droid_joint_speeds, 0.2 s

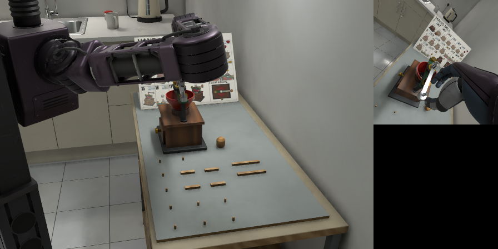R joints 131 72 -124 132 93 -51 17, 399 -173 273, 0 0 -100, 73 69 0, 30, tips 13 18 104, 20 61 105, 5 61 105, -8 34 56, -18 33 50. Torso joints 684. Base. Camera -318 -889 656, 63 62 -46, 70 -72 0

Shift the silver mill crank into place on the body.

[-0.11, 0.03, -0.04, 0.03, -0.12, 0.08, -0.04, 0.62, 0.000, 0.000, 0.000, 0.000, 0.000, 0.000, 0.000, 0.000, 0.000, 0.000, 0.000, 0.000, 0.000, 0.000, 0.000, 0.000, 0.000, 0.000, 0.00]
